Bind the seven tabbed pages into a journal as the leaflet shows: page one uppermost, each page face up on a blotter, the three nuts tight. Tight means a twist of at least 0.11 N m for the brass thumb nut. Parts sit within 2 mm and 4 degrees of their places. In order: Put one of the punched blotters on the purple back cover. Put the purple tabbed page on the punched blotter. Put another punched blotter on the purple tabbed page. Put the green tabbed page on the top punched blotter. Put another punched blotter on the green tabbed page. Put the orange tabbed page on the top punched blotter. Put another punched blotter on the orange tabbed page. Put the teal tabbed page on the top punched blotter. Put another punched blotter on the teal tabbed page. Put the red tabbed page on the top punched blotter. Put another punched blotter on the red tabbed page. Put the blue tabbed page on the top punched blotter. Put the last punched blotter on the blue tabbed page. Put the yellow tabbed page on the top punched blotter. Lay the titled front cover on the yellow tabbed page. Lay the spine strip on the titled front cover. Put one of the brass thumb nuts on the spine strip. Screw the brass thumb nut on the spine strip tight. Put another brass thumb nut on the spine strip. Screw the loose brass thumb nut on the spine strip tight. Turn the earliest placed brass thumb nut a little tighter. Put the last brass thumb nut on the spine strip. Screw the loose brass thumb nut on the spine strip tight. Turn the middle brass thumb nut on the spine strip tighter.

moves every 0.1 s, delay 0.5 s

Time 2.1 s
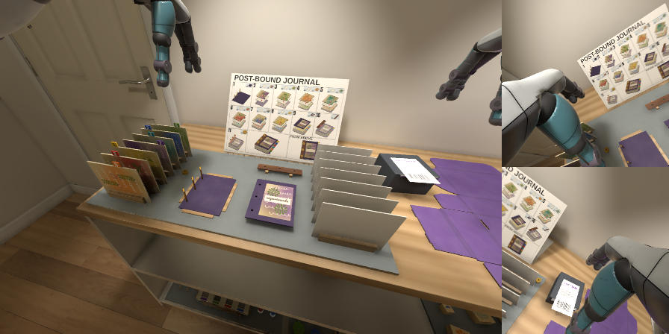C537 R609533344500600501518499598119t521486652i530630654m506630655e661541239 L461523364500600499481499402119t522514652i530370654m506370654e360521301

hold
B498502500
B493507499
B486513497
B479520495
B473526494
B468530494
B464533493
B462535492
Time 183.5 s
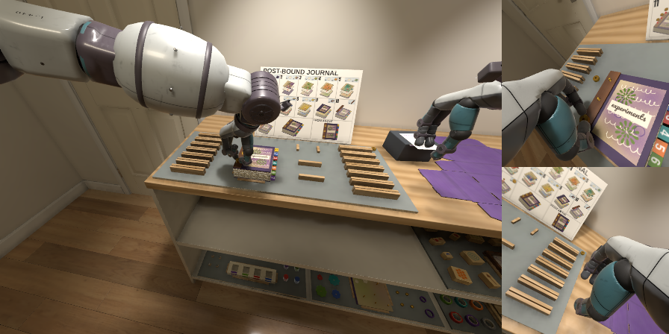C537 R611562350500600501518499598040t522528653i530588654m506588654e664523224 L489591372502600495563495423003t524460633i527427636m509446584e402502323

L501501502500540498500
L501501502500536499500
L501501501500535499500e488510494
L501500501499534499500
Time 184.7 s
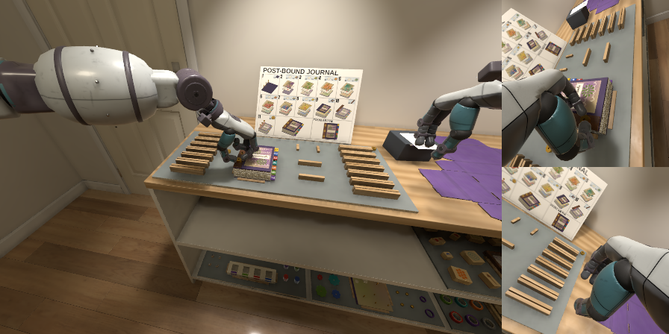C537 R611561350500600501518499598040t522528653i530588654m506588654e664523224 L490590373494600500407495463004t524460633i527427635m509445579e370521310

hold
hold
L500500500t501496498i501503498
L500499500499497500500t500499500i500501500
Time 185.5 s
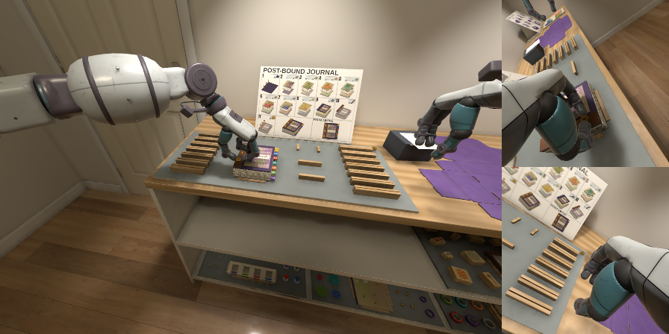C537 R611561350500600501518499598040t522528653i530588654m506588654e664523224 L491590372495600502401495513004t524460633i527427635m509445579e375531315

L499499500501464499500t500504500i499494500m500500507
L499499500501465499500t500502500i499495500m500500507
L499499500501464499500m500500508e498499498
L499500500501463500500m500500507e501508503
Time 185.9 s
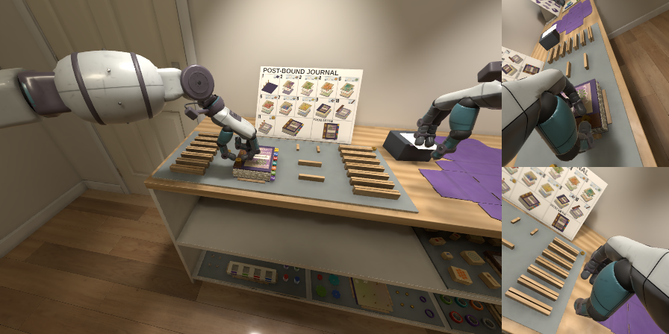C537 R611562350500600501518499598040t522528653i530588654m506588654e664523224 L491590373494600499401494484005t524461633i527427635m509445579e372527313

L499500500501462500500
L499500499501459500500
L500499499501456500500e521490514
L501500499500453501500
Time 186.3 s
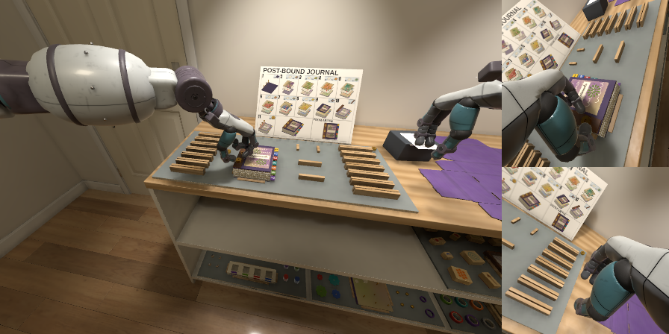C537 R611562350500600501518499598040t522528653i530588654m506588654e664523224 L490589373496600497422495437011t524464633i526421635m509445586e369520309

L500500499500449501500e541486524
L500501498500445501500
L500501498500444502500e550491526
L500504498499444502500e555492525
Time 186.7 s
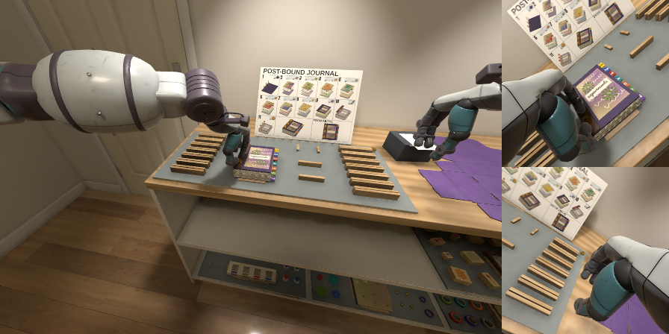C537 R611562350500600501518499598040t522528653i530588654m506588654e664523224 L490590372499600495469495405011t524464633i526420635m509445592e371523311

L501503498499444503500e556477519
L502502498499443502500e557465513
L502502498499443502500e553465508
L501500499499454502500e539478505
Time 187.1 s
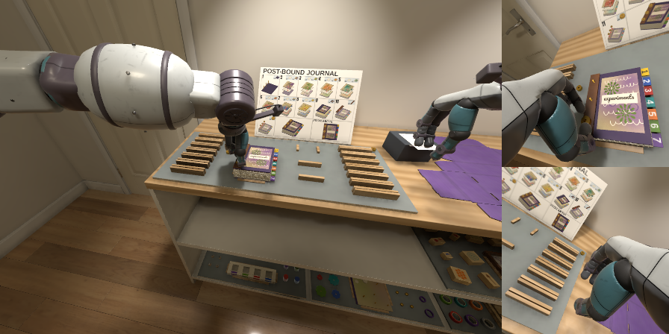C537 R611562350500600501518499598040t522528653i530588654m506588654e664523224 L489590372504600495542494409011t524464633i526420635m509445592e385518320

L500500500499475502500
L500500500
hold
hold
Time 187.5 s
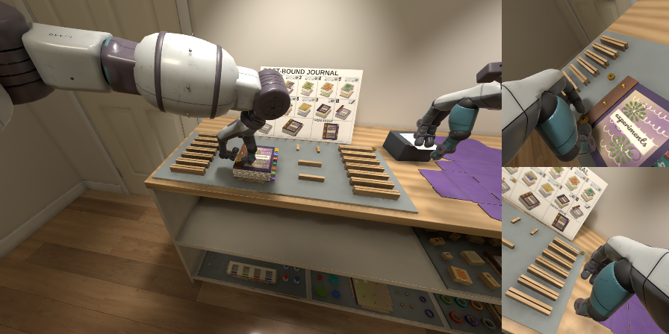C537 R611562350500600501518500598040t522528653i530588654m506588654e664523224 L490591371506600498595493469011t524464633i526420635m509445592e405510327

Lt500497500i500503500
Lt500495500i501505500
Li501505500
Lt500497500i501505500
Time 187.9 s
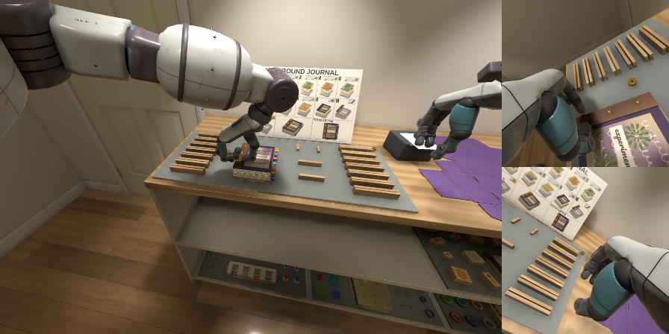C537 R611562350500600501518499598040t522528653i530588654m506588654e664523224 L490591371505600499600495500011t524464633i526420635m509445592e415504328

Lt500503500i500502500
Lt500498498i500503498m500500499
Lt501493496i501507496m500500496
Lt501489495i502511494
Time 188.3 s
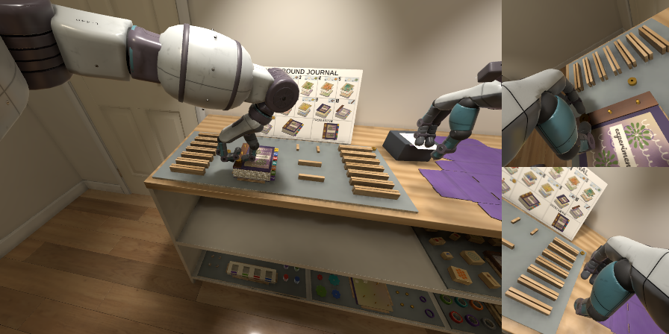C537 R611562350500600501518499598040t522528653i530588654m506588654e664523224 L490591371505600499600495500006t524461633i526423635m509445592e415505328

L500500500500510500500m500500496
L499500501500532500500t501489496i502512495m500500496e484495494
L499500502500549500500i502512494m500500496e473491489
L499500503501555500500m500500496
L500500503501556500500m500500496e456498483
L500500503500556499500e449515483
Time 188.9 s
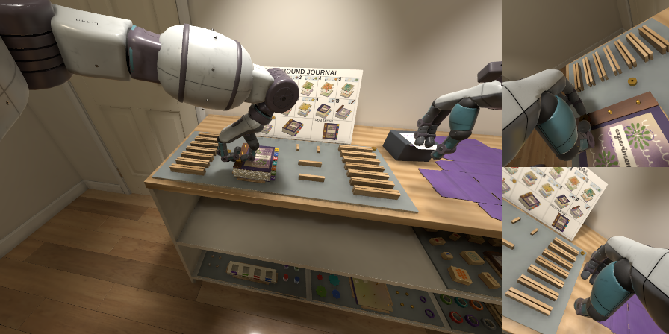C537 R611562350500600501518499598040t522528653i530588654m506588654e664523224 L490591371505600499600495500003t524459632i527426635m509445589e415505328

L500500503500555499500m500500496
L500500504500554499500
L501500504501552499500e455516478
L501500503500549499500m500499499e462512479
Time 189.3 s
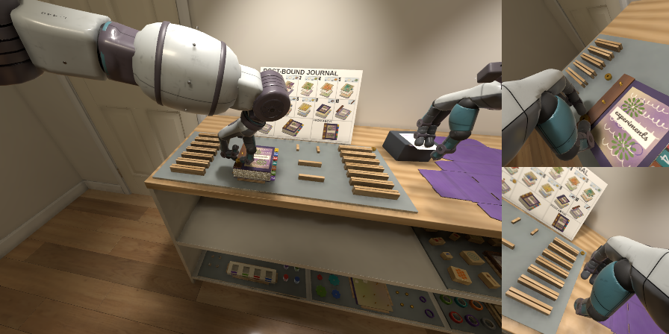C537 R611562350500600501518499598040t522528653i530588654m506588654e664524224 L489591371503600496582495444003t524459633i527426635m509445585e406502325

L501501502500546499500
L501501502500541498500
L501500502499537498500e483510490
L501500501499535499500
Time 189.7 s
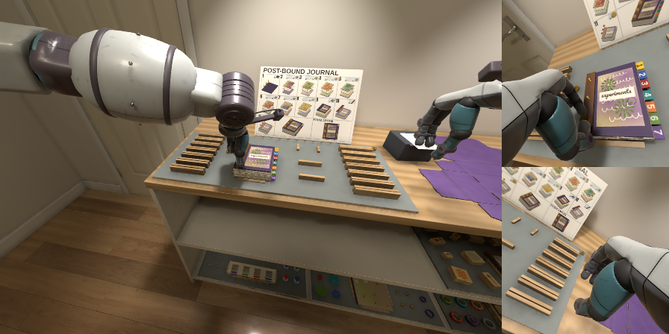C537 R611561350500600501518499598040t522528653i530588654m506588654e664523224 L489591372499600494516495401003t524460633i527426635m509445580e385508317

L502500501499534499500
L502501501499534499500
L502500500499534499500e499527506
L501500500499534500500e502538509
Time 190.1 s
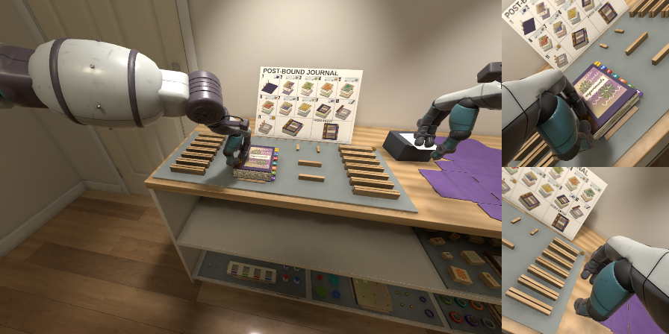C537 R611562350500600501518499598040t522528653i530588654m506588654e664523224 L490591373496600497451495413004t524460633i527427635m509444579e372514310

L501501500499537500500
L501501499498539500500
L502500499498531500500
L501500499498516500500
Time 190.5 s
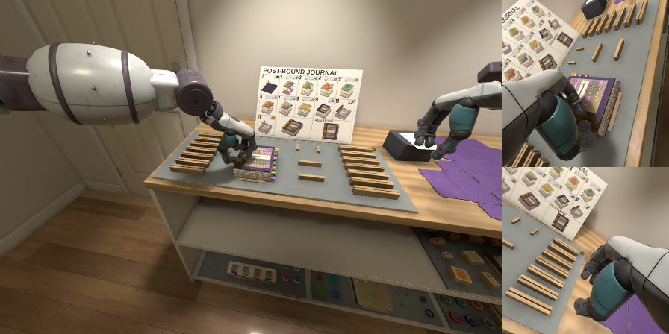C537 R611562350500600501518499598040t522528653i530588654m506588654e664523224 L490591373495600499415495448004t525460633i527427635m509444579e369518309

hold
hold
hold
Lt500494497i501506497
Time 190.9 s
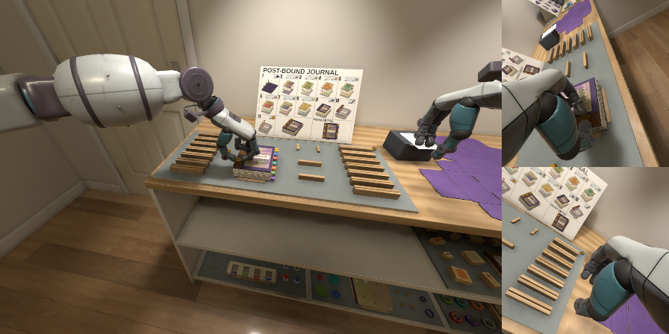C537 R611561350500600501518499598040t522528653i530588654m506588654e664523224 L490590373495600502400495498004t525460633i527427635m509444579e372531313

L500498499t501500500i500501500
L500496500t500501500i500499500
L500493501
L499489502500499500500t500502500i500498500
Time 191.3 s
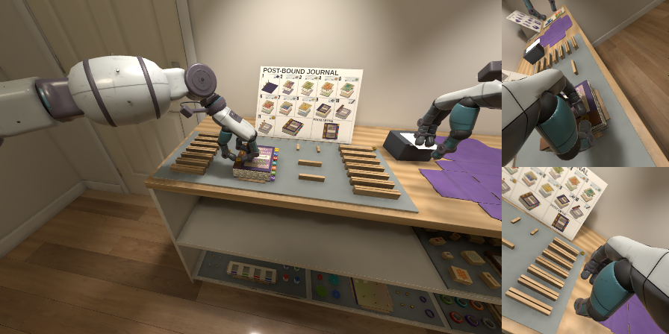C537 R611561350500600501518499598040t522528653i530588654m506588654e664523224 L491590373495600501401495512004t525460633i527427635m509444579e375533315

L498487503500496500500t499504500i499495500m500501505
L497487507500491499500t499507501i499492500m500500507
L495489512501485499500i499492500m500500507e492490493
L493493517501477499500t499503500m500500507e490487491
L491496520501470498500m500501506
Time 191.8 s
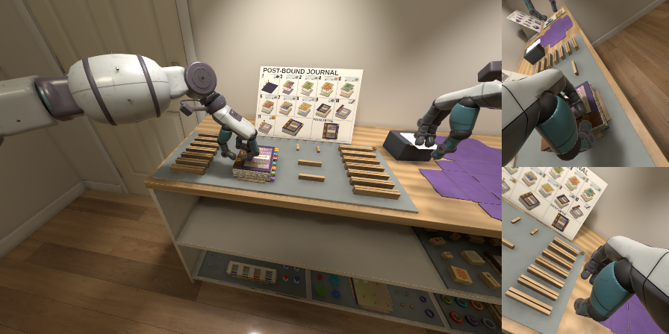C537 R611561350500600501518499598040t522528653i530588654m506588654e664523224 L491589373495600501401495512005t526460633i527426635m509444579e375532316

L490499522501466498500m500501505
L490499523502465498500e490488491
L490500523502465498500m499500502e493486492
L490500523502464498500e497486495
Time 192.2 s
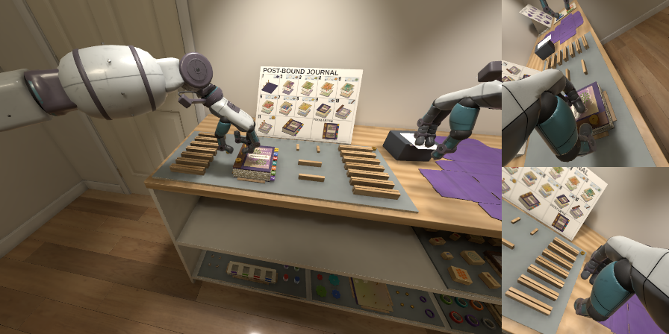C537 R611562350500600501518499598040t522528653i530588654m506588654e664523224 L489584376496600501400496500014t525466634i526419635m509445585e373530314

L490500523503464498500m500500501e500490498
L490500523503464498500e505491502
L490502522502466499500e510492506
L492503522502468499500e512493508
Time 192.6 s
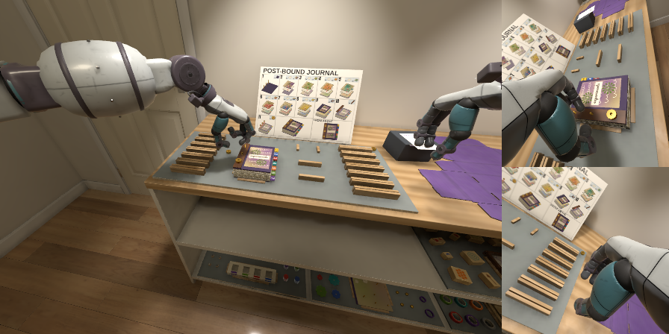C537 R611562350500600501518499598040t522528653i530588654m506588654e664523224 L486583385497600500411498455015t524467633i526416636m509446592e369525310

L493510518502473499500e512499509
L494516515502479500500e511503509
L496522509501487500500e509507508
L498523506501494500500e505507505
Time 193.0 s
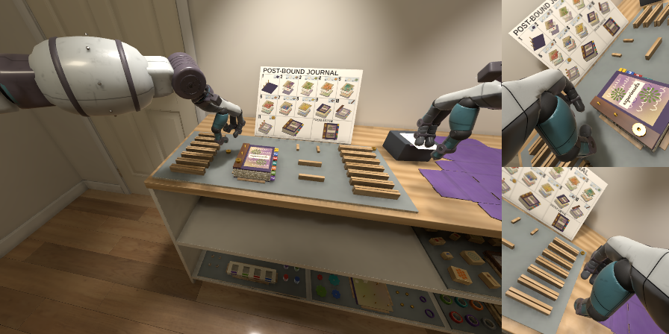C537 R611562350500600501518499598040t522528653i530588654m506588654e664523224 L481583394500600501445501416016t524467633i526416636m509446593e369521310

L498520502501498501500
L499512501
L500505500
hold
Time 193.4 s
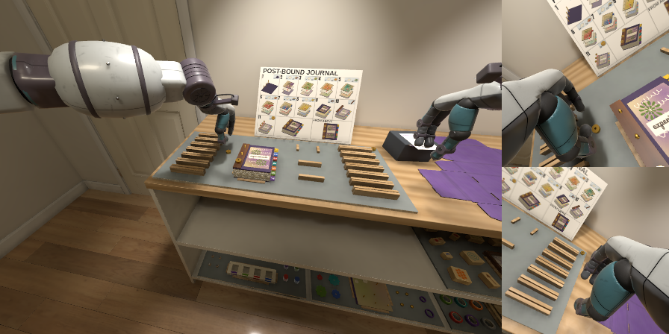C537 R611562350500600501518499598040t522528653i530588654m506588654e664523224 L478587402501600502481503402016t524467633i526416636m509446593e374520313

hold
L500505500
L500509500
L500513500
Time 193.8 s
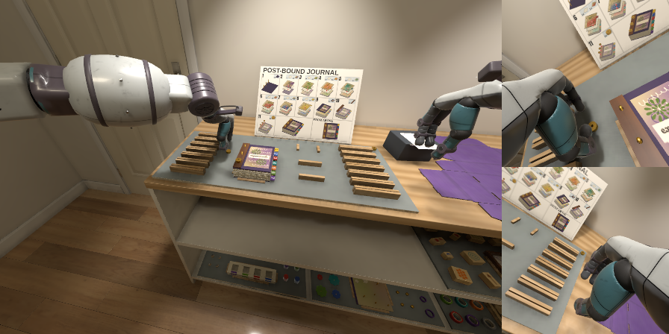C537 R611561350500600501518499598040t522528653i530588654m506588654e664523224 L477594404501600503487504401016t524467633i526416636m509446593e375522314

L500515501
L500515501
L500513500
L500509499
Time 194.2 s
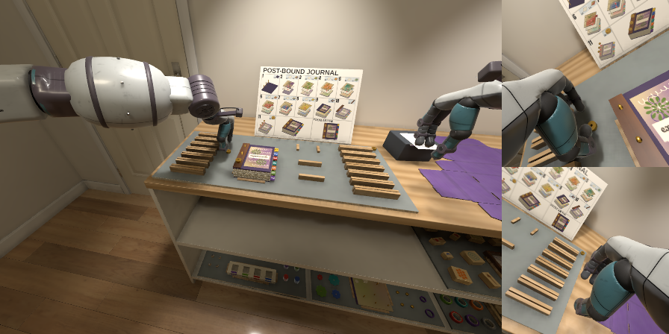C537 R611561350500600501518499598040t522528653i530588654m506588654e664523224 L477595404501600504487504401016t524467633i526416636m509446593e375523314

L500506500
hold
hold
hold
